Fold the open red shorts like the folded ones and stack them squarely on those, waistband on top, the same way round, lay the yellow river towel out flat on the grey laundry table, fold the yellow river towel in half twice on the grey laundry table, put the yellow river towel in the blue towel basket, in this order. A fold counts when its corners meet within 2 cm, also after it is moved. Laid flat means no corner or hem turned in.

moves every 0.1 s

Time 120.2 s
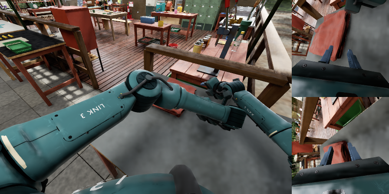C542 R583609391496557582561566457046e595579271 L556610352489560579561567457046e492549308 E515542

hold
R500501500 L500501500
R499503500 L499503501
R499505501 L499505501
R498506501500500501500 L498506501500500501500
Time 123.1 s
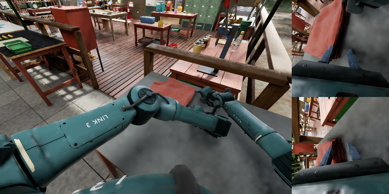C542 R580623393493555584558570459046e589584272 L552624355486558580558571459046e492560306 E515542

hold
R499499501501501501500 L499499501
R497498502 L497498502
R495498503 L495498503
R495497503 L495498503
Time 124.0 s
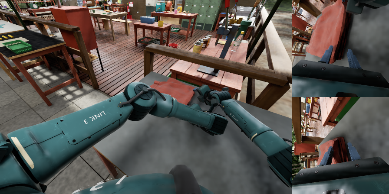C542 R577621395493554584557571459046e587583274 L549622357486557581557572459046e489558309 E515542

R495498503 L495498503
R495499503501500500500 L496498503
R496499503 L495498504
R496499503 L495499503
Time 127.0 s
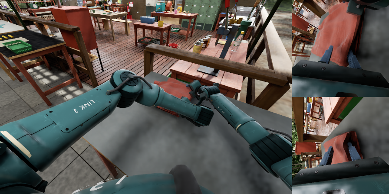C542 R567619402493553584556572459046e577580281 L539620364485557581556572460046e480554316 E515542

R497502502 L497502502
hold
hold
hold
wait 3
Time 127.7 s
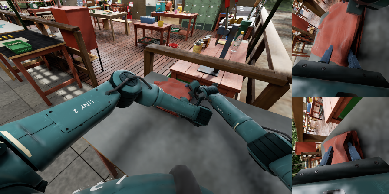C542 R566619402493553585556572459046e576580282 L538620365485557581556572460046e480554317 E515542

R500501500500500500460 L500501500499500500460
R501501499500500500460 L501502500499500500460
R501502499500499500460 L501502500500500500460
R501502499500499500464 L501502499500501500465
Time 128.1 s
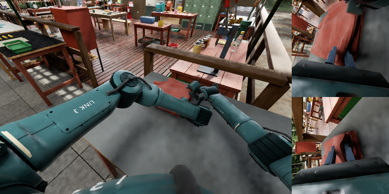C542 R566620402493553584557572460027e577580281 L538621365485557581556572459026e480554316 E515542

L501501499
R501501499 L501501499500500500500
L502501499
R501502500 L501502499
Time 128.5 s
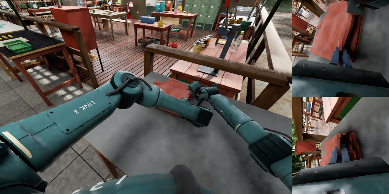C542 R567620402492553584557572460008e577581281 L539621364486557581556572459010e480555316 E515542

hold
R500501500
hold
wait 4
R504497498499500499500 L504497498499500499500
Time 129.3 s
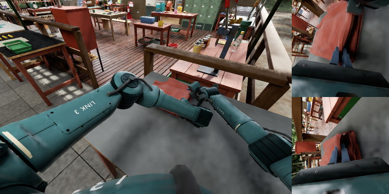C542 R567620402492553584557572460008e577581281 L539621364486557581556572459010e481555316 E515542

R508494495 L508494495499500498500
R511491493498501498500 L511491493499500498500
R512489492498501498500 L512489492499500498500
R513486492498500498500 L512486491498499497500
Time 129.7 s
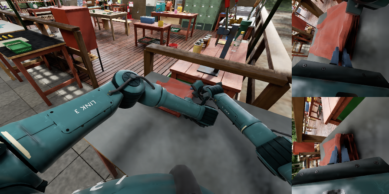C543 R570617399494555583558569458008e582581278 L543618362487559580558570458010e482553315 E515542

R513485492498500497500 L512485491498499497500
R513482492497500496500 L513483491497500496500
R513480492496500495500 L513481491497501495500
R512478492496500494500 L511479492496500494500e497491503
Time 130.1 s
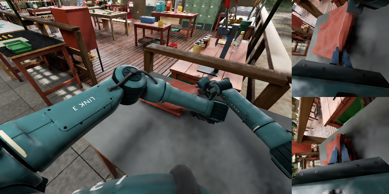C543 R576610395497559581562564455008e588579276 L548611358491563577562564455010e483549315 E515542

R510477493496500494500 L510477493496500494500
R508477495496500494500 L508477495496500494500
R505477498496500494500 L505477497496500494500
R502478500496500495500 L501478499496500495500
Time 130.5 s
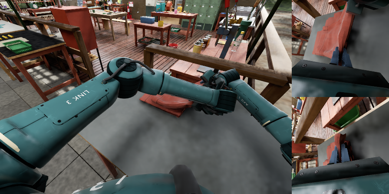C542 R579601393503564577567556451008e592574277 L551602355496568573568555452010e481544317 E515542

R500479501497500496500 L500479500497500496500
R499481501497500496500 L499481500497500496500
R499482501498500496500 L499482501498500496500
R498484502498500497500 L497484501498500497500
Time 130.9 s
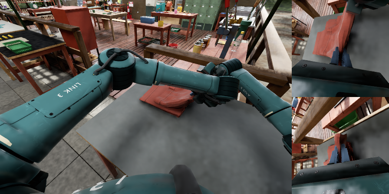C542 R579593393506567574570550449008e591568280 L551594356500571570571550449010e477539319 E515542

R497487502498500498500 L497487501499500498500
R498492501 L498492501499500499500
R500497500500500499500
hold
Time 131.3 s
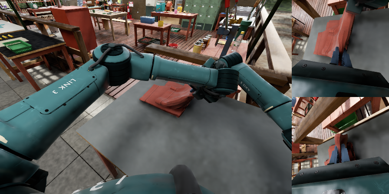C543 R578589393508568573572547448008e590566281 L550590356502573569572547448010e475537320 E515542

hold
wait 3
R500496501 L500496500
R499491501 L500491500
R498486501 L499487500
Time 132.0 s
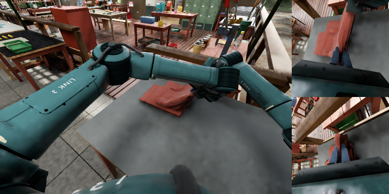C543 R578588394508568573572547448008e590565281 L550589356502572569572547449010e475537320 E515542

R498484501500501499500 L498484500500500499500
R498482502 L497482501
R497480502500500499500 L496480502
R495477503 L495477502
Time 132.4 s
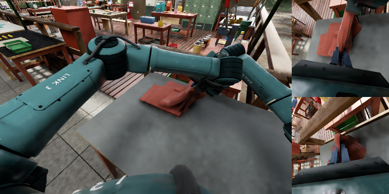C543 R577581394509568573572546448008e589561283 L550582357503573569572546448010e473533320 E515542

R494476504 L494476503
R493474505 L493474504e492489501
R493473506 L492474505e492489501
R490472507501500501500 L490472506501500501500e491488501
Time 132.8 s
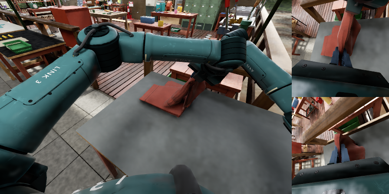C543 R574569396509568573572546448008e586555286 L546570359503573569572546449010e470527321 E515542

R489471508502500502500 L488471507501500502500
R487475509502500502500 L487474508502500503500
R486479511502501502500 L486479510502500503500
R484486512503501503500 L484486511502500504500
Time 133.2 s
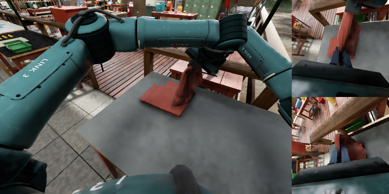C542 R569559400507567574570549449008e580548290 L541560362500571571571550450010e466522321 E515542

R483491512503500504500 L482491511503500504500
R483495512504500505500 L482495511504500505500
R483496512504500505500 L482496512504500505500
R484497512503500504500 L483497511503500505500
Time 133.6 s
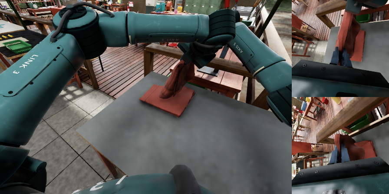C542 R563556405503564577567556451008e574546293 L535557367497568573568556452010e461520322 E515542

R484497511503500503500 L484497510502500504500
R487498509503500503500 L487498508502499503500
R491499507 L490498506502500502500
R495500504501500501500 L495499503501500502500
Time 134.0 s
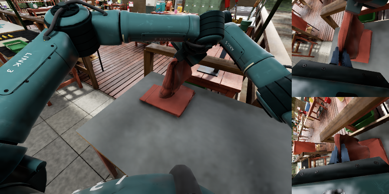C543 R557555409500561579565561454008e568544294 L529556371493565576565561454010e458519323 E515542

hold
R500500500
hold
hold
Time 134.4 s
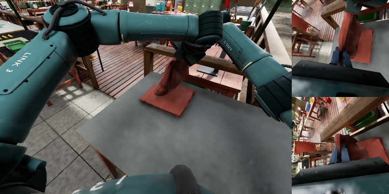C543 R556555410500561580564561454008e568544295 L528556372492565576564562454010e458519323 E515542

hold
hold
hold
B501503500
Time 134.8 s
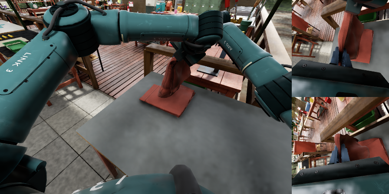C543 R556555410500561580564561454008e568544295 L528556372492565576564562454010e458519323 E515542

B502508500
B504514500
B507520500
B509525500
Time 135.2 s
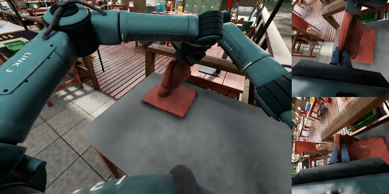C542 R556555410500560580564561454008e568544295 L528556372492564576564562454010e457519323 E515542

B510530500
B510533501
B511535501
B512536500
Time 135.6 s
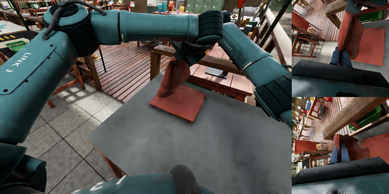C542 R556555410500561580564561454008e568544295 L528556372492565576564562454010e458519323 E515542

B512535500
B511534500
B510531500
B509528500
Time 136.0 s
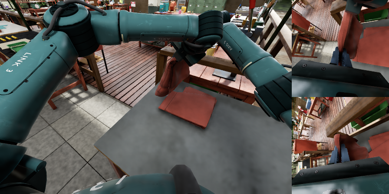C543 R556555410500561580564561454008e568544294 L528556372492565576564562454010e458519323 E515542

B507523501
B505517501
L500499499 B503511500
hold
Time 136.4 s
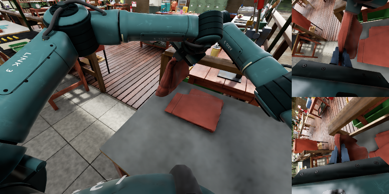C543 R556555410500561580564561454008e568544294 L528556372492565576564561454010e458519323 E515542

hold
hold
B500501500
hold
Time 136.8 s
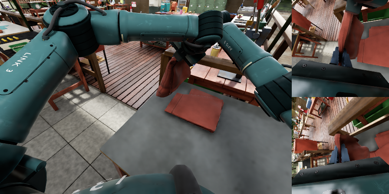C542 R556555410500560580564561454008e568544295 L528556372492565576564562454010e457519323 E515542

R499500500
hold
hold
L500500500
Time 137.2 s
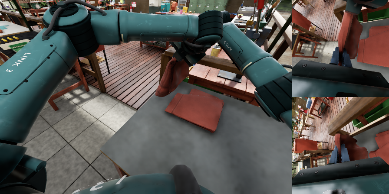C542 R556555409500560580564561454008e568544295 L528556372492565576564562454010e457519323 E515542

hold
hold
hold
hold
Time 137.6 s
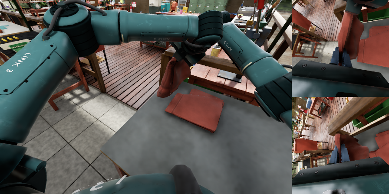C543 R556555410500561580564561454008e568544294 L528556372492565576564562454010e458519323 E515542

hold
hold
hold
hold
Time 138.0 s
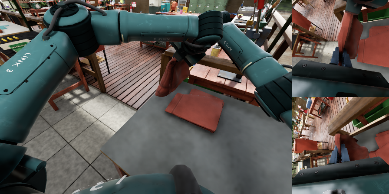C543 R556555410500561580564561454008e568544294 L528556372492565576564562454010e458519323 E515542

hold
hold
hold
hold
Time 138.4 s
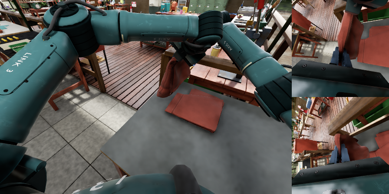C543 R556555410500561580564561454008e568544294 L528556372492565576564562454010e458519323 E515542

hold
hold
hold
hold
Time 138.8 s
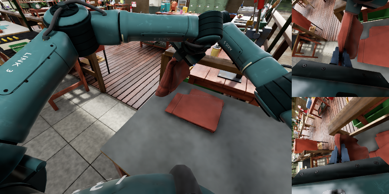C543 R556555410500561580564561454008e568544294 L528556372492565576564562454010e458519323 E515542

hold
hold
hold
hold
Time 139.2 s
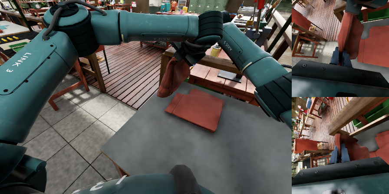C543 R556555410500561580564561454008e568544294 L528556372492565576564562454010e458519323 E515542

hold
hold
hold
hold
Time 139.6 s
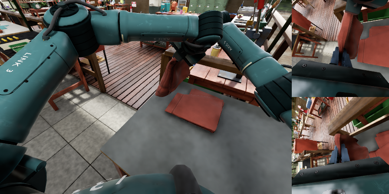C543 R556555410500561580564561454008e568544294 L528556372492565576564562454010e458519323 E515542

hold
R499503501501500501500 L498503501501500501500
R498508502501500502500 L497507502501500502500
R497512503502500503500 L496511503502500503500
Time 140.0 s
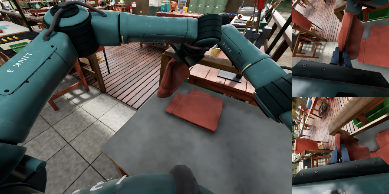C542 R555556410499560580564562454008e568545295 L528557372492564576563562455010e457520323 E515542

R496513504503500503500 L496513503502500503500
R497514504503500504500 L496515503502500503500
R497517503503500504500 L497517503503500504500
R498519502503500504500 L498519502503500504500
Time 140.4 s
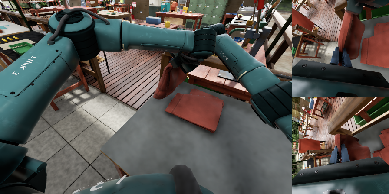C543 R554562411496557582561566456008e568550294 L526563374489561578561566457010e458522324 E515542

R499521501502500504500 L499520500502500503500
R500522500502500503500 L500522499502500503500
R501523499502500502500 L501524499
R502524498 L502524499501500502500
